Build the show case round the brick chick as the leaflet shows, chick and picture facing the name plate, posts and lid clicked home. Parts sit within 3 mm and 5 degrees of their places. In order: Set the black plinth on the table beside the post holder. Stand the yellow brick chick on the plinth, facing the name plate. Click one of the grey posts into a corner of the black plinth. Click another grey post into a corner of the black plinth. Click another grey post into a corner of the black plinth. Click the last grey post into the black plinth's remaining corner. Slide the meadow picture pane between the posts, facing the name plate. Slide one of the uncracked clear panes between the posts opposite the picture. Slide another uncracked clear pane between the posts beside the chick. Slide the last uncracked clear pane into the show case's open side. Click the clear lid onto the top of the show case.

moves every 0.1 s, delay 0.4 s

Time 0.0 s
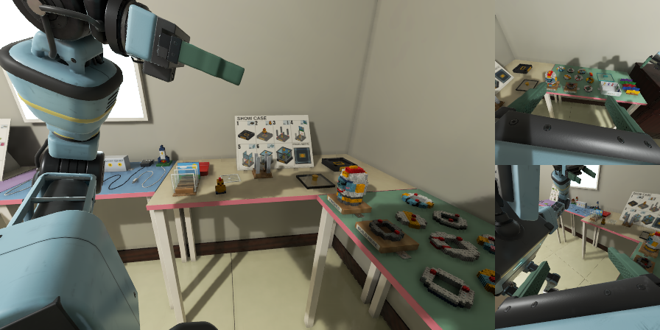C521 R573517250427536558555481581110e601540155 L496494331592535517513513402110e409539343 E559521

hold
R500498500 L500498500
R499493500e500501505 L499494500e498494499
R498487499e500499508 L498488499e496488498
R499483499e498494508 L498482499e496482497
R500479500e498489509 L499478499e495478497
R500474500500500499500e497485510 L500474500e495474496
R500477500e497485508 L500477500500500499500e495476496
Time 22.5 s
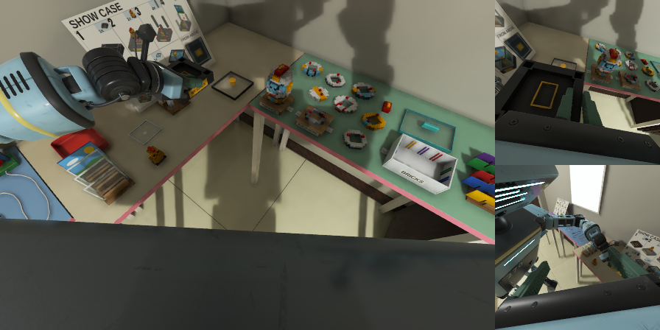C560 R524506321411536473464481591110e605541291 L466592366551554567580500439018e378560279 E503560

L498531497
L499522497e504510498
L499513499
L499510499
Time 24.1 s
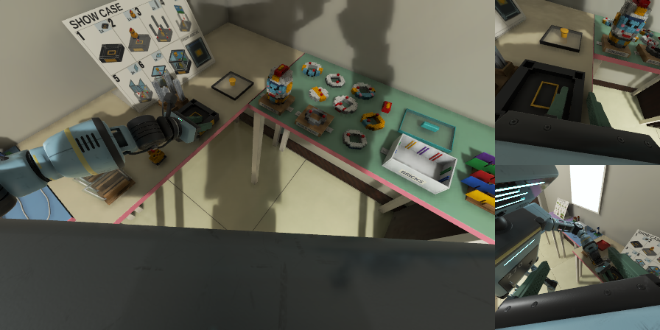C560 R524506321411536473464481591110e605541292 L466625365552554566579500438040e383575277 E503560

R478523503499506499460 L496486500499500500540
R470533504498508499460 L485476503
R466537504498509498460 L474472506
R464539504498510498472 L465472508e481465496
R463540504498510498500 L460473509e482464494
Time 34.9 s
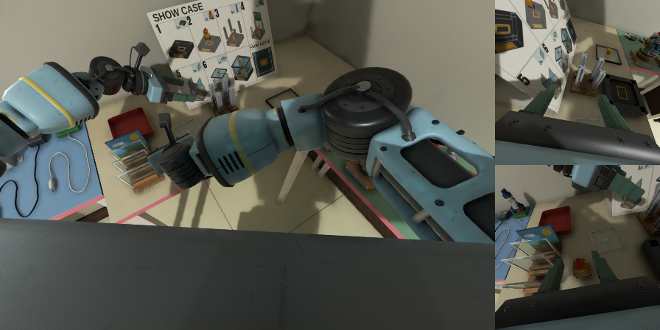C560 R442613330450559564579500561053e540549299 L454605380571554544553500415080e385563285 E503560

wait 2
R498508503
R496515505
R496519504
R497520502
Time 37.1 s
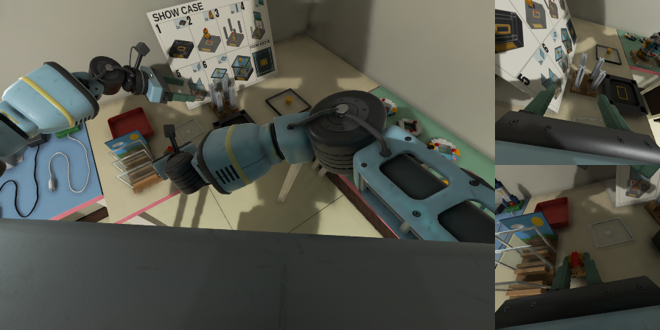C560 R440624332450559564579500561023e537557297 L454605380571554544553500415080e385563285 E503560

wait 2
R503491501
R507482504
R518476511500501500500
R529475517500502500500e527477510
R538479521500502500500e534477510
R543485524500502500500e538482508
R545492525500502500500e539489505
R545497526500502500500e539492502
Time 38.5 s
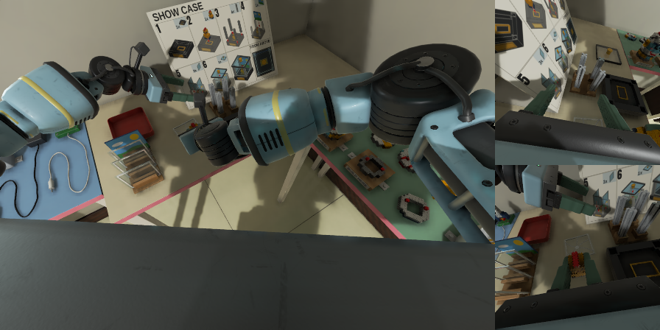C560 R464610346453559566581500558023e561544303 L453605380571554544553500415080e385563285 E503560

R526507514500501500500
R516504509
R507502504
hold
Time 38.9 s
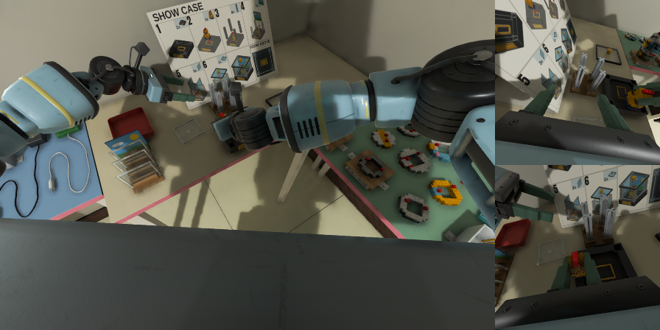C560 R482612357455559567583500556023e575543302 L453605380571554544553500415080e385563285 E503560

hold
hold
hold
R500504500
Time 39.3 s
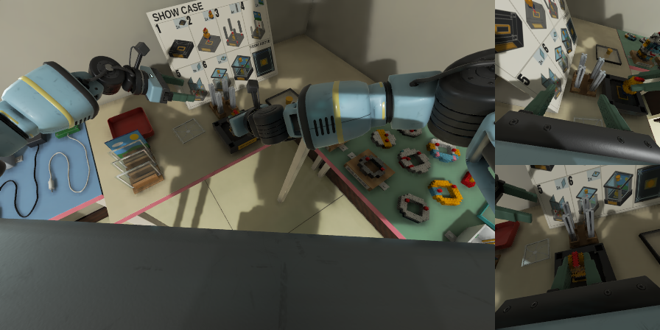C560 R489614360455559568583500555023e578544301 L454605380571554544553500415080e385563285 E503560

R500508499
R500509499
R500508500
R500507500
R499506500
hold
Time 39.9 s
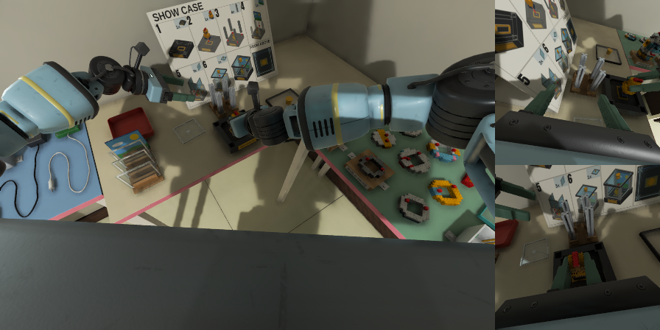C560 R489616360455559568583500555023e578547301 L454605380571554544553500415080e385563285 E503560

R500501500
hold
hold
R501501500500500500527
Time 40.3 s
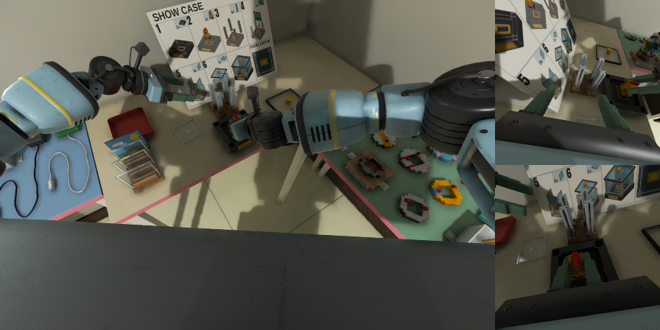C560 R488619360455558568583500555023e577549301 L454605380571554544553500415080e385563285 E503560

hold
hold
hold
hold
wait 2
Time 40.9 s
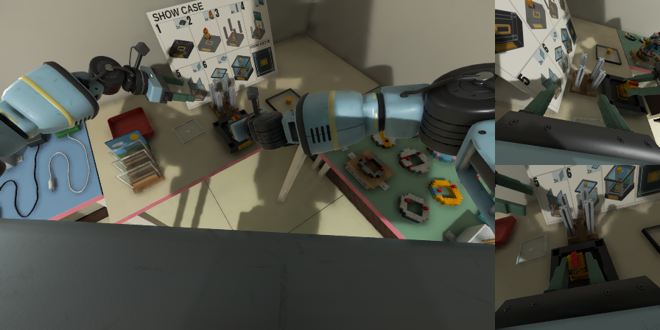C560 R489619360455558568583500555044e578549301 L454605380571554544553500415080e385563285 E503560

hold
R499490500e499488501 L508496500500500500460
R500479499500500500530e502479501 L518491499500500500460
R501467496e506473500 L530488498500500500464
R504461491500498500500e512469498 L538491497
R506455484501496501500e518465495 L542494497
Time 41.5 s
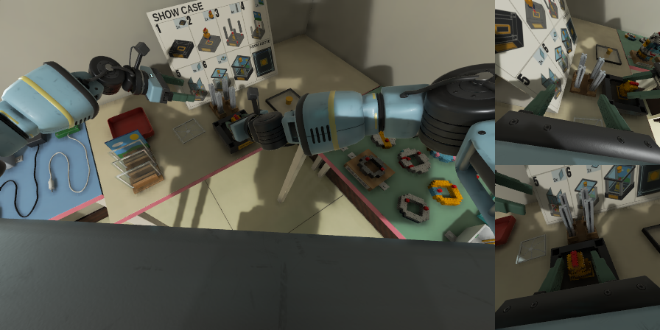C560 R489619360455559568583500555050e577547301 L454605380571554544553500415079e385562285 E503560

R509456477501495502500e525466491 L537500497
R509455474501494502500e526466488 L527502498
R509455474501494502500e525468487 L516503499
R508455474501494502500e522467484 L507502500
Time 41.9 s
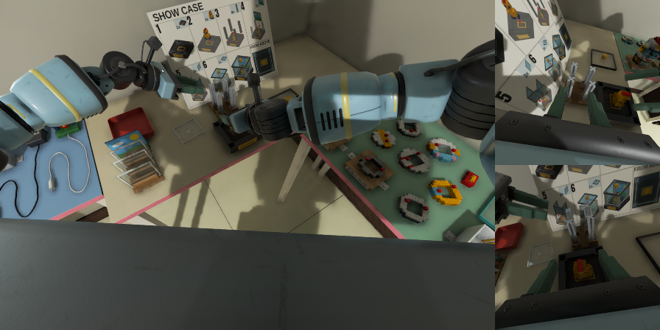C560 R490604357454558567582500557080e583534300 L468601379571555544553500415036e389559290 E503560

R509457474501494501500e521468482
R509455474501494501500e521468479
R510453474502494502500e521465475
R511457473501494502500e523473474
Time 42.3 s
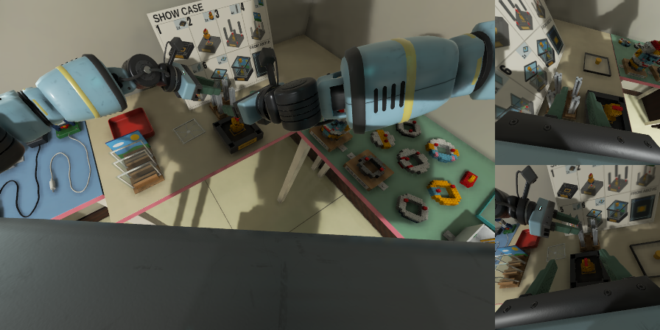C560 R494585346447555564577501563080e594521295 L478602379571555544553500415036e393559293 E503560

R512457474501494501500e527481473 L500500500
R520461476501493502500e535492469
R529466479501493502500e542504466
R539476484501493502500e546516463
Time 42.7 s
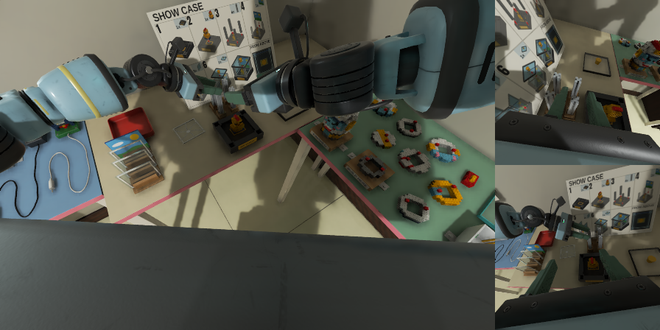C560 R499564335440552560571501570080e604506284 L478602379571555544553500415036e393558293 E503560

R545486490502493502500e547524460
R545495497502494502500e538523462
R542502502501494501500e529521467
R539508509501494501500e524529475
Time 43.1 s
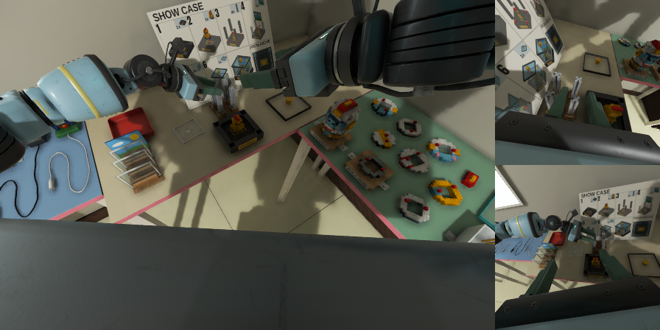C560 R509548325433550555564502577080e621507270 L478602379571555544553500415036e393558293 E503560

R537515516501494501500e519540485
R534520523501494501500e512543495
R529524530502494501500e505534503
R523528535502494501500e498527511
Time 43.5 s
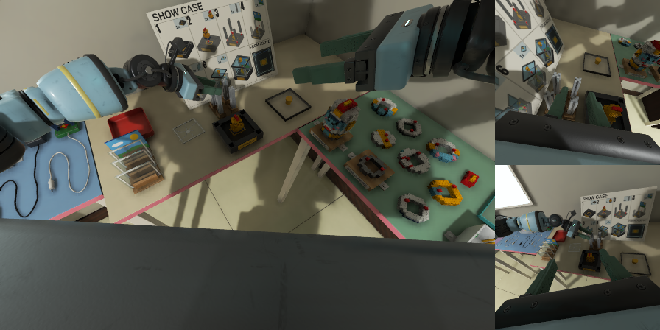C560 R528546324427547550557501582080e636518256 L478602379571555544553500415036e393558293 E503560

R520529536502493501500
R518528536502494501500
R518525534502495501500
R515523529501495501500
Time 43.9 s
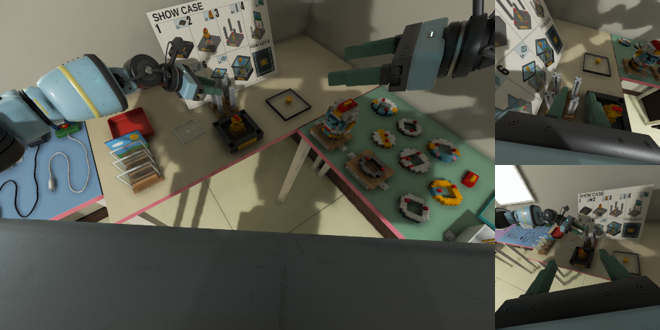C560 R542555336422544544550501587080e638534256 L478601379571555544553500415036e393558293 E503560

R511517522501497501500
R506510514501498501500
R503504506501499500500
hold
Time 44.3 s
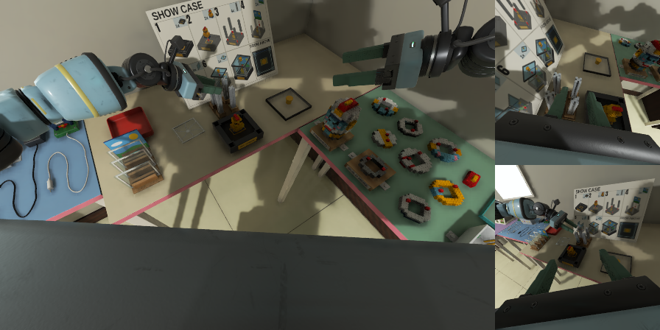C560 R550567351417542538542501591080e634543264 L478601378571555544553500415036e393558292 E503560

hold
hold
hold
L503508502
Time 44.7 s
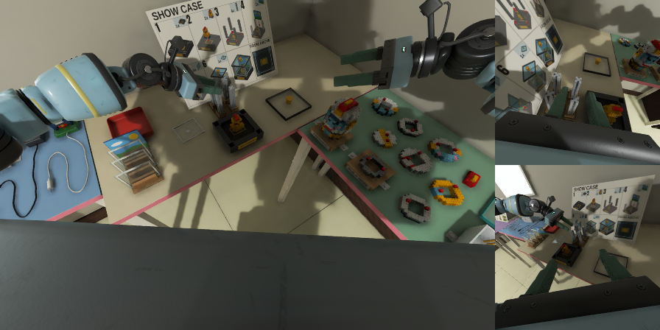C560 R552571356416541535539500592080e632545266 L478601378571555544553500415036e393558292 E503560

L506516503
L506521503
L503521502
L502517501
L500512500
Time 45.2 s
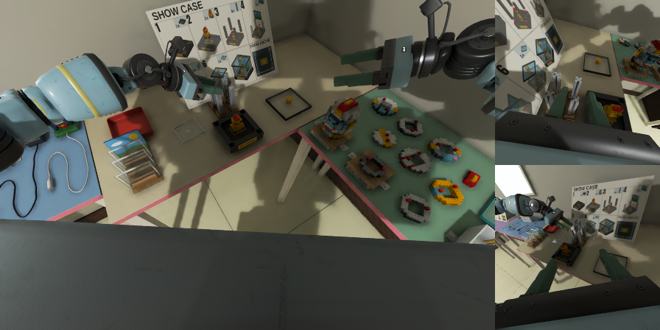C560 R552570356416541536539500592080e632545266 L479603379571555544552500415036e395560293 E503560

L500507500
L500503500
hold
L500500500500500500464
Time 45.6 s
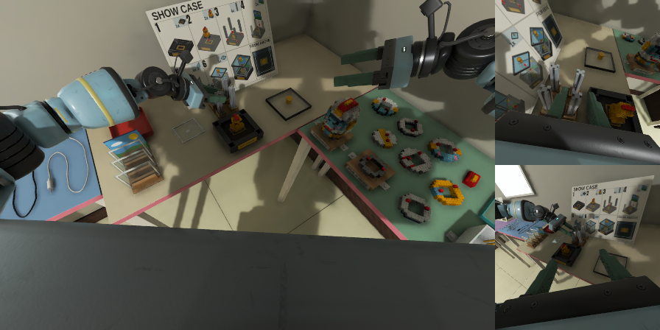C560 R552570356416541536539500592080e632545266 L480611380571554544553500415036e397565293 E503560

hold
hold
hold
hold
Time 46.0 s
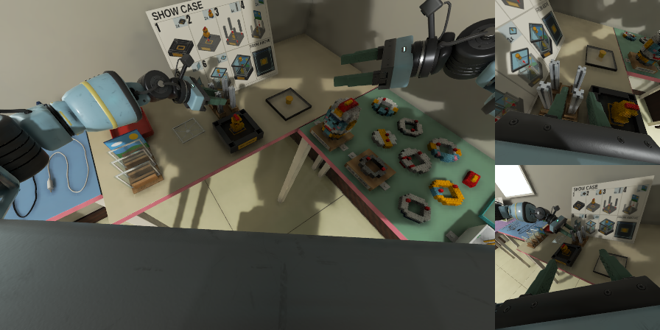C560 R552570356416541536539500592080e632545266 L480612380571554544553500415035e398565293 E503560

hold
L500492500
L501483499
L503477491
L507477481
L511476472
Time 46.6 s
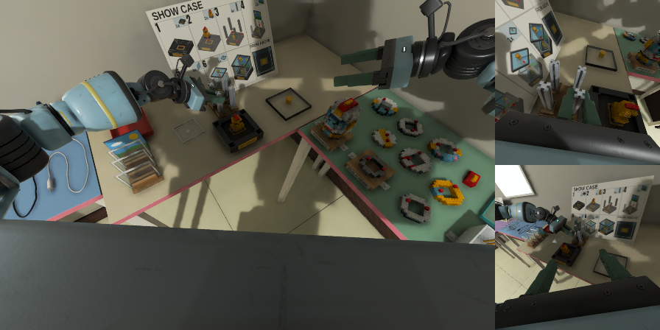C560 R552570356416541536539500592080e632545266 L480612379571555544553500415015e397564293 E503560

L517479468e488471497
L526488482e506482506
L534498500e522494514
L532509515e530506516
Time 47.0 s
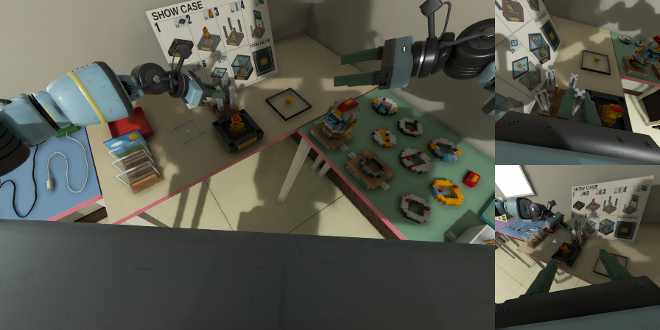C560 R552570356416541536539500592080e632545266 L482602374571555544553500415015e392555292 E503560

L523510522500500499500e529510514
L515508518e522509509
L509505512e515507505
L505502507e508504502
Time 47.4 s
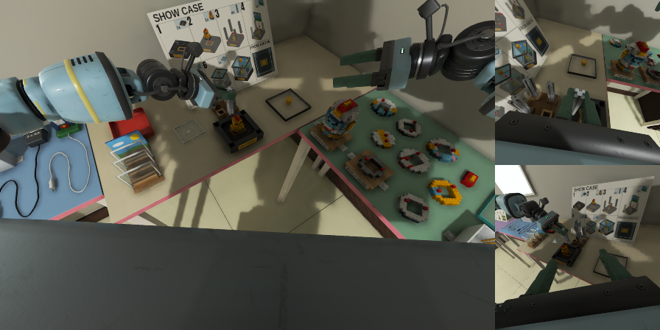C560 R552572356416541536539500592080e632546267 L494600369571555544552500415015e399552297 E503560

hold
hold
L499499500
hold
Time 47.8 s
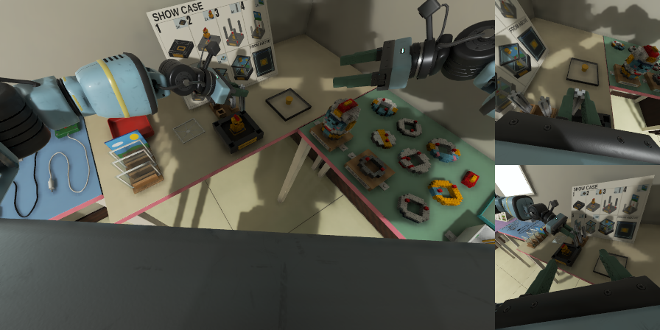C560 R552571356416541536539500592080e632546267 L500603376572554544552500415015e406556300 E503560

hold
hold
L498502501
L497505501499499500500
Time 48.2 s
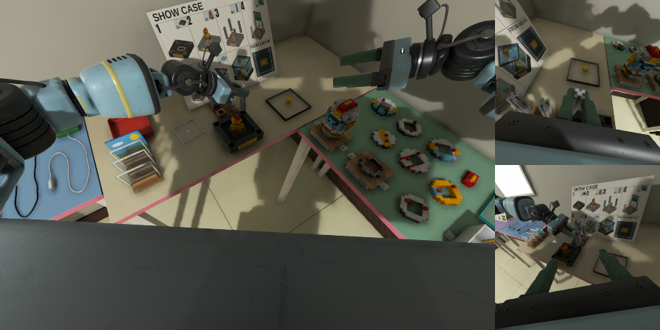C560 R552571356416541536539500592080e632546267 L500603376572554544552500415015e406556300 E503560

L498508501
L500509500
L500510500
L500511500
L500513500
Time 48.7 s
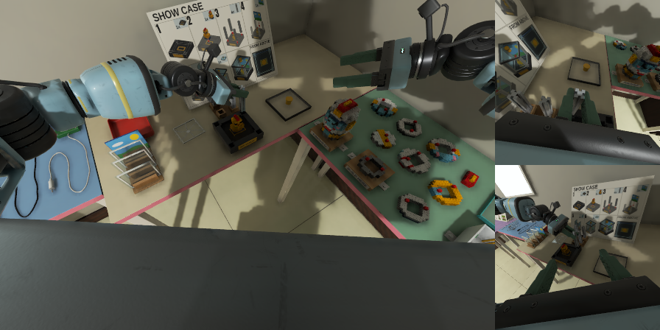C560 R552571356416541536539500592080e632546267 L500605377571555544553499415015e406557300 E503560

L500519500
L500516500
L499519499
L499520499
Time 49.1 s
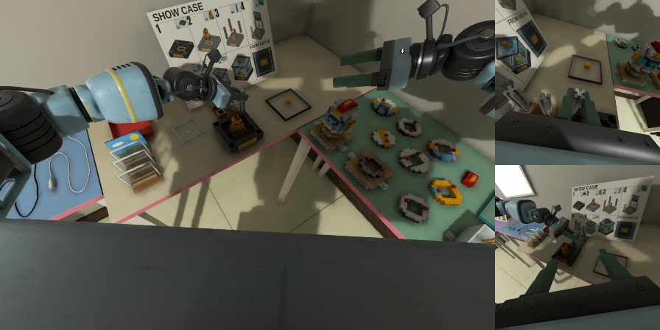C560 R552571356416541536539500592080e632546267 L500610377571554544553499415016e407560299 E503560

L499519499498500502500
L499513499
L499506499
L499501499
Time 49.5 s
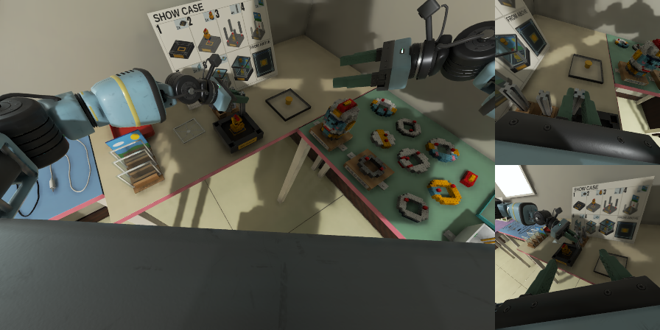C560 R552571356416541536539500592080e632546267 L500610378572552545553500415016e407562300 E503560

L499496499
L499495499
hold
hold
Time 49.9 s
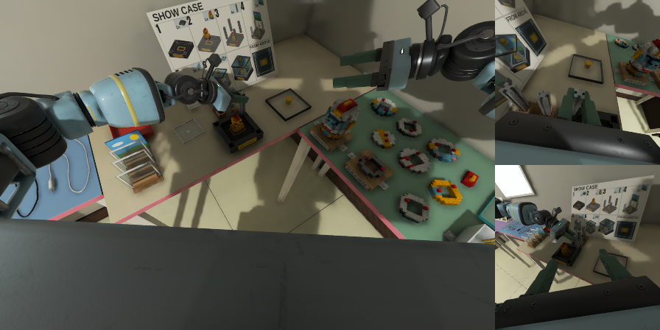C560 R552571356416541536539500592080e632546266 L500610377572553545553499415015e407561299 E503560

hold
hold
L500500500
L500502500499500500519
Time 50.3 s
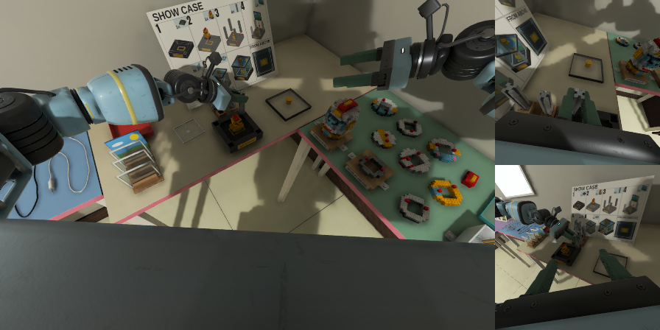C560 R552571356416541536539500592080e632546266 L500609377571554545553500415015e407559299 E503560

hold
L500501498
hold
hold
hold
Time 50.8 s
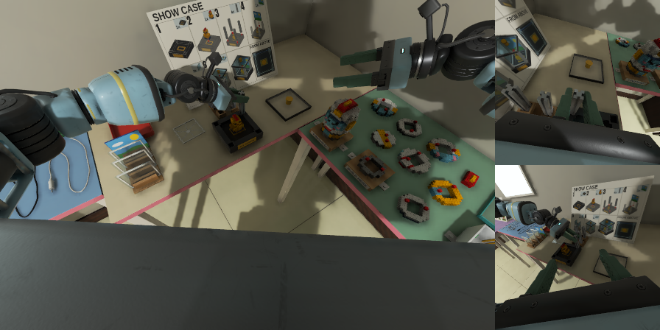C560 R552571356416541536539500592080e632546267 L500609377571554545553500415034e407560299 E503560

hold
L500492500
L500482500
L498470501
L493464503
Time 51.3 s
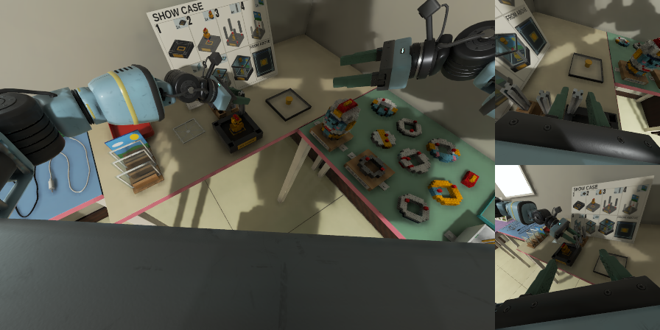C560 R552571356416541536539500592080e632546267 L500609377571555544553499415034e407560299 E503560

L478473510
L464490517
L456502520
L457507520
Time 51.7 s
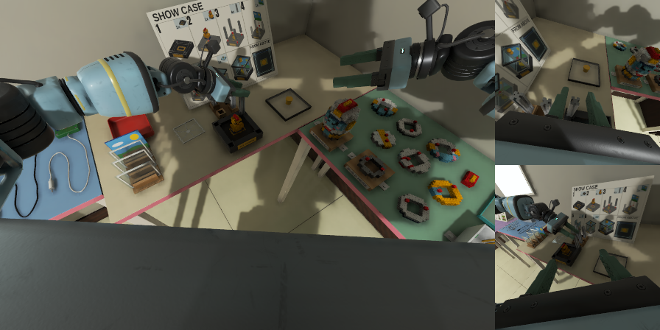C560 R552571356416541536539500592080e632546267 L498598377571555544553499415034e404553300 E503560

L462512517501501500500
L470516514
L480514509
L489510505
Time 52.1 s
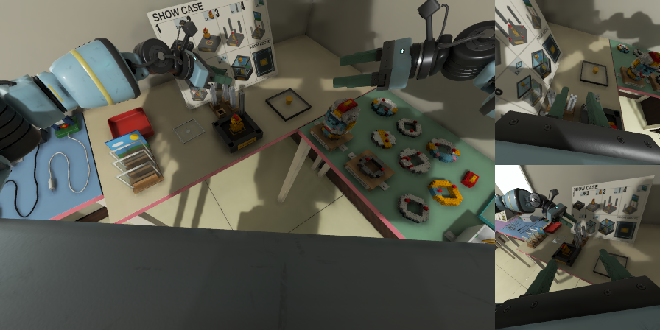C560 R552571356416541536539500592080e632546266 L481596385571555544553499415034e399557296 E503560

L496505503
L499502501
hold
hold
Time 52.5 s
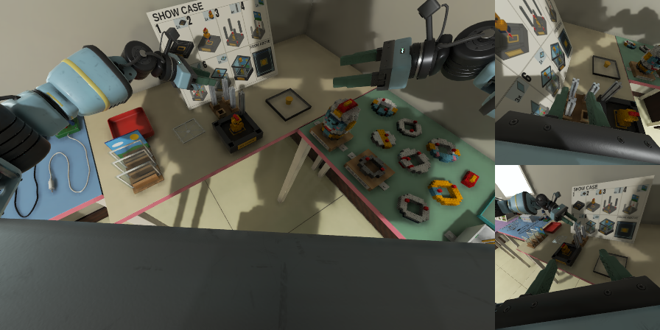C560 R552571356416541536539500592080e632546266 L472602390572554544552500415034e400562295 E503560

hold
L503507502
L506514504
L506519503
L503519502
L501517501
